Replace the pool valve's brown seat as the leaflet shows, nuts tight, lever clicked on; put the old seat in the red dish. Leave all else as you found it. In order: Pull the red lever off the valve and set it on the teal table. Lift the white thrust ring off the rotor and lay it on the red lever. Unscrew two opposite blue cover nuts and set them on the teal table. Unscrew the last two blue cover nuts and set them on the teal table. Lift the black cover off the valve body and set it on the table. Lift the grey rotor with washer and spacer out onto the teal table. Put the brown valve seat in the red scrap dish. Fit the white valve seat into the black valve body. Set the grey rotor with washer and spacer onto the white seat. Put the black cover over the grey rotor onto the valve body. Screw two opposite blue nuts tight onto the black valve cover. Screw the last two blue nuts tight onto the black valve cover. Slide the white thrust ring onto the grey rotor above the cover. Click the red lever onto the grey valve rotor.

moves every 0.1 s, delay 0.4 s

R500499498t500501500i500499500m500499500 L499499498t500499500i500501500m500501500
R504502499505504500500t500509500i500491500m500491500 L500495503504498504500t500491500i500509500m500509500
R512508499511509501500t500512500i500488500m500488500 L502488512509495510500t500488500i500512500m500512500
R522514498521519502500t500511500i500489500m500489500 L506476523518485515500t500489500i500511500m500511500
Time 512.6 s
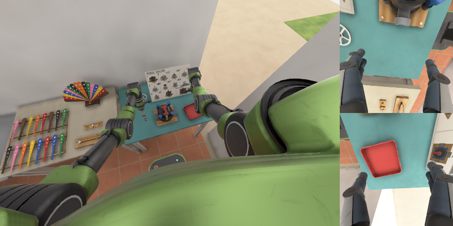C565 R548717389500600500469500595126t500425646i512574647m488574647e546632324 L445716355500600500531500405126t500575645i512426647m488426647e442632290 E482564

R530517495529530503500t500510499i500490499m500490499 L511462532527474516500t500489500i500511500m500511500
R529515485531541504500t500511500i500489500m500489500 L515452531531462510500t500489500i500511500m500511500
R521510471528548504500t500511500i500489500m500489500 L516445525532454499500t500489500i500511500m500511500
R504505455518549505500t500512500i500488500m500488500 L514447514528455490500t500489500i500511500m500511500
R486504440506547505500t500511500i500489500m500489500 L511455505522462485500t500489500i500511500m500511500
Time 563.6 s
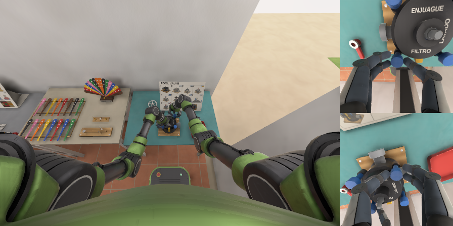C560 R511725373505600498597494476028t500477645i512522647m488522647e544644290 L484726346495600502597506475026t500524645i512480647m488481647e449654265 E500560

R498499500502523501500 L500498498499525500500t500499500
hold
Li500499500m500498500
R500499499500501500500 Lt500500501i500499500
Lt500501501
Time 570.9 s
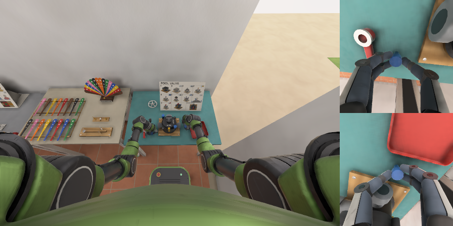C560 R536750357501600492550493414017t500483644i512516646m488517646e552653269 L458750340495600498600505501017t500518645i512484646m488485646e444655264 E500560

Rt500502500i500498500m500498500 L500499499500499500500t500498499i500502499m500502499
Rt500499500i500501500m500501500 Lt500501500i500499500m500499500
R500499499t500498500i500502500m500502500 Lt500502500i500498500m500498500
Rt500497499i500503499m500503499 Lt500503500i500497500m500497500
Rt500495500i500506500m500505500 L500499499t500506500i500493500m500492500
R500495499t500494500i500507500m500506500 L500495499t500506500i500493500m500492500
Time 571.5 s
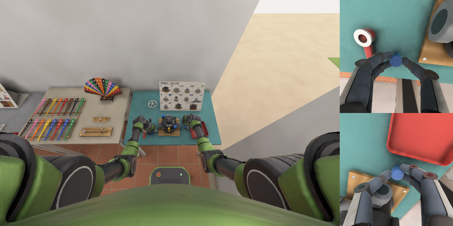C560 R536750356501600492551493414019t500482645i512517646m488518647e552654269 L458750340495600498600505501019t500520645i512483646m488484647e444655264 E500560

R500490499t500496501m500504501 L500490499t500503500m500494500
R500484499m500502500 L500484499
R500478499500497500500 L501479500
R498469498500485500500 L507469508
R495460498501472500500 L515459518
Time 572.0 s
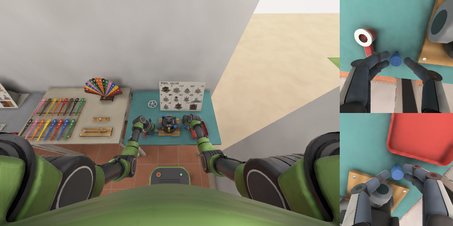C560 R536750356501600492551493414031t500476645i512523646m488524646e552654269 L458750340495600498600505502033t500526646i512476647m488476647e444655263 E500560

R487450494501465500500 L525451530
R478443491501465500500 L533448539
R468440486501464501500 L538447544501501499500
R459444482501462501500 L540449547
R450458478501455501500 L543457551
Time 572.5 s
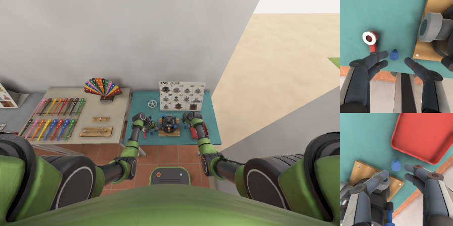C560 R536739356503600493564493424034t500474645i512525646m488525646e553654265 L461739344495600498600505502034t500526646i512475647m488475647e444655262 E500560

R445474477502450501500 L544469553
R452494480501457501500 L539489545
R465510486501469501500 L530506535501500499500
R480520491500482501500 L518518520
R491523495 L509521509
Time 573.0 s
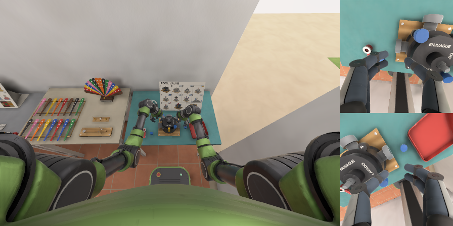C560 R522719351505600497594494466034t500474645i512525646m488525646e552655261 L475721361495600499600505501034t500526646i512475647m488475647e448652275 E500560

R497517497 L503516502
hold
hold
hold
hold
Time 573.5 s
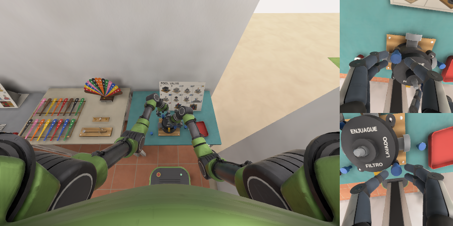C560 R511723346505600500600495500034t500474645i512525646m488525646e549655263 L485724372496600499600504501034t500526646i512475647m488475647e453644290 E500560

R500500501t500504500i500497500m500496500 L499500499500501500500t500496500i500504500m500505500
R500501501t500505500i500496500 Lt500495500i500505500
R500501501500501500500t500505500i500496500m500496500 Lt500495500i500505500m500505500
Rt500505500i500496500m500496500 L500499499500501500500t500495500i500505500m500506500
Rt500505500i500496500m500496500 Lt500495500i500505500m500506500
Rt500505500i500496500m500496500 Lt500498500i500505500m500506500
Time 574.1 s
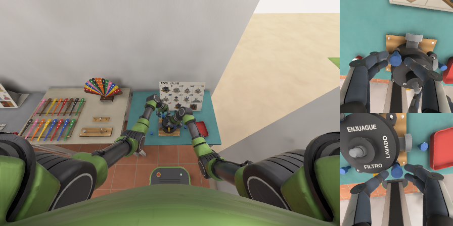C560 R511725346505600500600495501033t500475646i512525646m488524646e549655264 L485725373496600500600504501033t500525646i512475647m488475647e453644291 E500560

Rt500499500i500496500m500500501 Lt500501500i500505500m500501500
Ri500496500 Lt500498499i500501500m500502499
Rt500499499i500496500m500500499 Lt500484494i500510496m500512495
Rt500503499i500500499m500498499 Lt500471486i500519491m500522490
Rt500513495i500493497m500490496 Lt500464479i500527487m500529486
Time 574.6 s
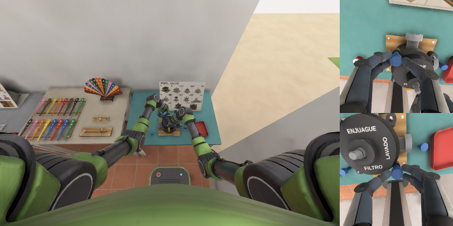C560 R511725347504600500600496500021t500481646i512519646m488519647e549654264 L485725373496600500600504499020t500520646i512482647m488482647e454644291 E500560

R499499499500496500500t500519492i500488495m500485495 L499499499500496500500t500466480i500526487m500529486
R500499499500476500500t500521491i500486495m500484494 L499498500500476500500t500467481
R500499498500453500500t500523489i500484494m500481493 L498498500500453500500
R501498498500436500500t500524488i500483493m500480492 L498498500500435500500
R501498498500430500500t500529485i500480491m500477490 L499498500501429500500
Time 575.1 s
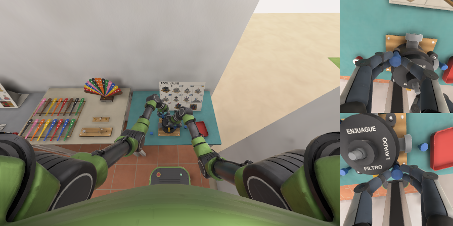C560 R510726347504600500600496500018t500482645i512515646m488518646e549654264 L485726372496600500600504499016t500517644i512485646m488483646e453644291 E500560

R501498498499444500500t500532482i500478490m500475489 L499498500501444499500
R501498499499465501500t500534480i500478489m500474488 L500498500502465499500
hold
Rt500533481
hold
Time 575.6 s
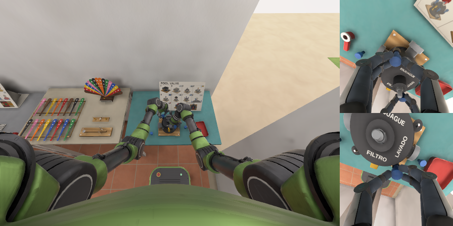C560 R510726346504600503580495560016t500483644i512513645m488517646e547652272 L485726373496600496580506560015t500517644i512486646m488484646e453648283 E500560

hold
R501498500500502500500t500529485i500481491m500477490 L500498499500501500500t500472485i500521490m500525489
R501498500500507500500t500513495i500492497m500490497 L500498499500507500500t500487495i500509497m500511496
R501498500500525500500t500499500i500501500m500501500 L500498499500525500500t500501500i500499500m500499500
R501498500500546500500t500498500i500502500m500502500 L500499498500545500500t500502500i500498500m500498500
R501499500500563500500t500498500i500503500m500503500 L500499498500562500500t500503500i500497500m500497500
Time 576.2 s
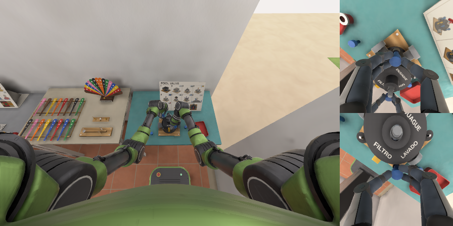C560 R511726346502600503565496576015t500483644i512513645m488517646e545650277 L485726373498600497566504575015t500517644i512485646m488483646e454649280 E500560

R499499500500569500500t500499500i500503500m500503500 L500499498500569500500t500502500i500497500m500497500
R493499499500555501500m500502500 L495498498500555499500
R487499500t500500499 L488498499500534498500t500501500
R487499505501515501500i500503500 L486499505t500500499
R493499511 L488499511500505499500
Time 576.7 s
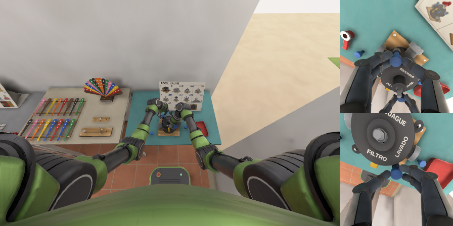C560 R511725347504600502588495547021t500479645i512515645m488519646e547652272 L484726373495600497588505547022t500521645i512483646m488481647e453648284 E500560

R502499513m500495499 L497500513t500494498
R511499512m500492498 L506500511t500492498
R518499507500499500500m500490498 L515500506t500492498
R521499500m500491498 L520499500t500494499
R517499491m500497499 L519498492t500499501i500498500m500499500
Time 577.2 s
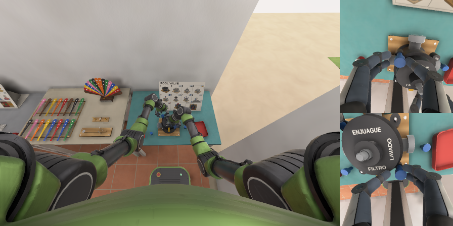C560 R507725348504600500600496500029t500479644i512521646m488528647e547654266 L481725374496600500600504500031t500528646i512481646m488479647e451643292 E500560

R509499483t500499501i500501501m500502501 L514498484t500502501
R504499478t500498501 L507499477t500503501i500498500m500502499
R503500473m500503501 L502499474m500507498
R498501475t500504499 L494499478m500509498
R491501481t500508499 L487499482m500509498
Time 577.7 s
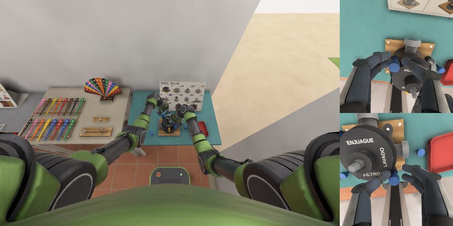C560 R514725350504600500600496500024t500479644i512520645m488518645e550654267 L487725376496600500600504500025t500520644i512480646m488476648e455641295 E500560

R484501491t500510499 L482500490i500505499m500503499
R480500499t500508499 L479499498i500505499m500499500
R482500508t500501500i500501500 L484500508i500501500
R486500515t500498500 L491500515t500501501
R492499520i500497499 L495500520
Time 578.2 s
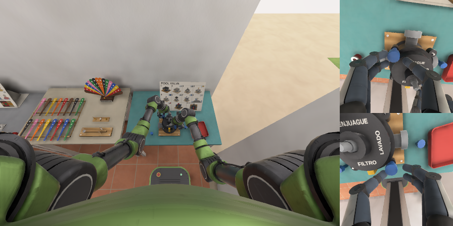C560 R514725343504600500600496500031t500474646i512522646m488522646e551655260 L487725369496600500600504500029t500522645i512475647m488478646e454646287 E500560

R497499522t500498500i500493499 L495500524t500497500
R505499519i500491498 L500501520t500493499
R512499515i500493498 L508500514t500491498
R518499508i500499500m500492499 L516500506t500491498
R521499500 L520499499
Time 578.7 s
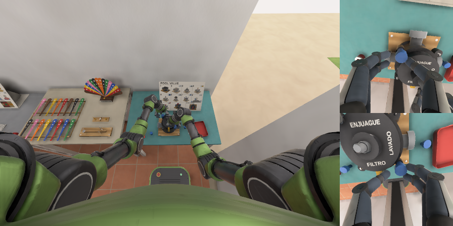C560 R507725346504600500600496500031t500478645i512529648m488523647e548654265 L481725372497600499600503500033t500529646i512478647m488478646e451645291 E500560

R517499490i500502501m500498500 L519498490t500501500
R510499482m500501500 L514497483i500499500
R505499478 L507498478
R503500475t500502500 L502499475m500507499
R498501477t500506499 L494499479m500509498
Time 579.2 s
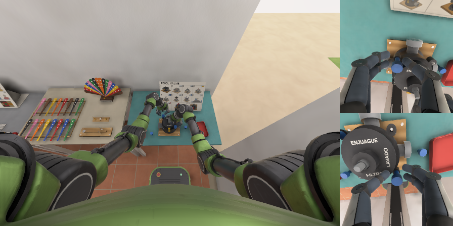C560 R513725350504600500600496500028t500477645i512521646m488522647e549653267 L485726376496600499600504500026t500521645i512478647m488478646e455641295 E500560

R491501483t500509499 L487499483m500508498
R484501491t500510498 L482500490i500505499m500502499
R479499499t500508498 L479499499i500504499m500499500
R481500508t500501500 L484500508i500502500m500498501
R486499515t500498501 L491500515i500501500
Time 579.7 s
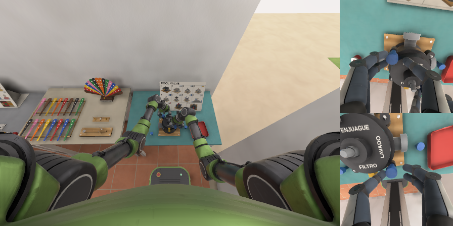C560 R515725344504600500600496500036t500470647i512522647m488522647e551655260 L488725370496600500600504500031t500523645i512473647m488476647e455645288 E500560

R492500520t500497501 L495500520t500499500i500499500
R498499522i500493498 L495500524i500499500
R506499519i500491498 L500500520t500493499
R512499515m500495499 L508501514t500491499
R518499507i500499500m500492499 L516500506t500491498
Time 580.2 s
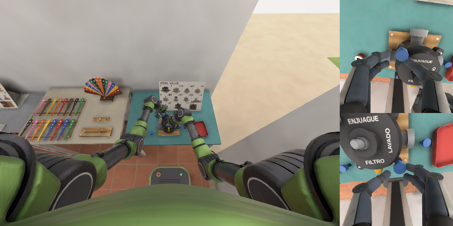C560 R508725345504600500600496500030t500479645i512528648m488523647e548655264 L481725370496600499600504500032t500527646i512478647m488478646e451646289 E500560

R521499499m500494499 L521499499
R517498490i500502501m500498500 L519498490t500501500
R510499482m500501500 L514498483
R504499478i500501500 L507499477
R502500475 L502499475m500507498
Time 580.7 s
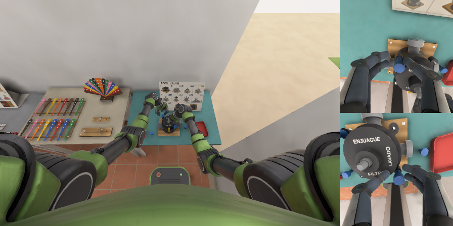C560 R511725351504600499600496500028t500477646i512521646m488524647e548653268 L483725376496600499600504500028t500522645i512477647m488477647e454641295 E500560

R498501477 L494499479t500501500m500509498
R491501483t500509498 L487499483m500508498
R484501491t500510498 L482500490i500505499m500502500
R479500499t500507498 L479499499i500505499m500499500
R481500508t500501500 L484500508i500502500
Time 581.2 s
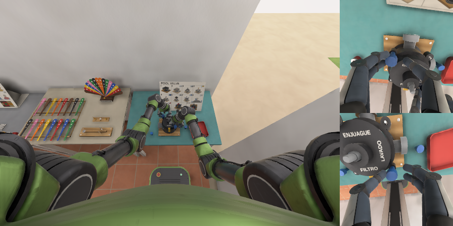C560 R514725346504600500600496500036t500470647i512522647m488522647e551655262 L488725372496600500600504500032t500523645i512475647m488473648e455644290 E500560

R486499515t500498500 L490500515
R493499520t500497501 L495499520i500499500
R498499522i500493499 L496499524
R506499519i500491499 L501500521t500493499
R512499515i500493499m500495499 L508500514t500490498
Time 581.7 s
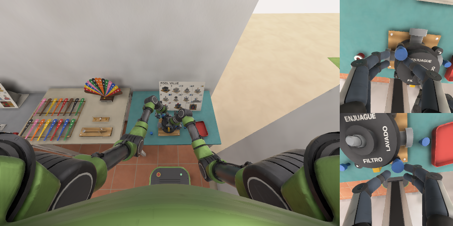C560 R509725344504600500600496500028t500479645i512526647m488523647e549655262 L481725370496600500600504500030t500525646i512478646m488478646e451646287 E500560

R518499507i500499500m500492499 L516500506t500491498
R521499499m500493499 L521499498t500495499
R517499490i500502500m500498500 L519498490t500501500
R510499483m500501500 L514498483
R504499478 L507499478t500503501m500502500
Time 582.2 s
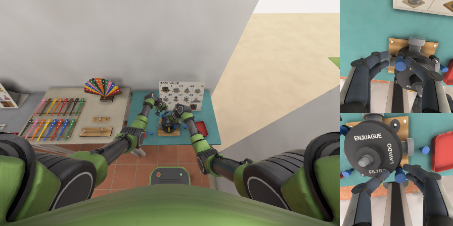C560 R509725350504600500600496500030t500477646i512521647m488526647e547653269 L482725376496600500600504500030t500525646i512477646m488478646e452641295 E500560

R503500475 L502499475m500507499
R497501476t500506499 L494499479m500509499
R492501483t500509498 L488499484m500509499
R489501497t500510498 L490500496i500505499m500503499
R490500511t500507498 L495499510i500505499m500499500
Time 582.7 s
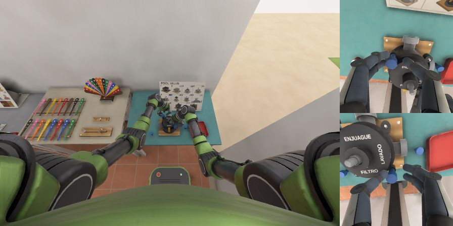C560 R514725348504600500600496500034t500471647i512522647m488522647e550654264 L488725373496600500600504500032t500523645i512477646m488471647e455643292 E500560

R493500515t500501500 L499500514i500502500
Rt500498500
hold
Li500499500
L500498498
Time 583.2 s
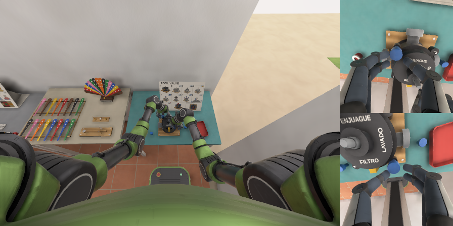C560 R511725345504600500600496500027t500479645i512522647m488523647e549655263 L485725371496600500600504500028t500524646i512477646m488479646e453646289 E500560

hold
hold
hold
hold
R500500501 L500499500
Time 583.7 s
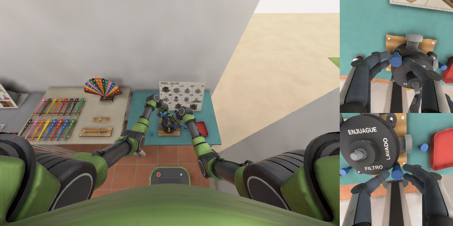C560 R511725346504600500600496500029t500477645i512522647m488523647e549654264 L485725372496600500600504500029t500524646i512478646m488478647e453644290 E500560

hold
L500499499
hold
hold
hold
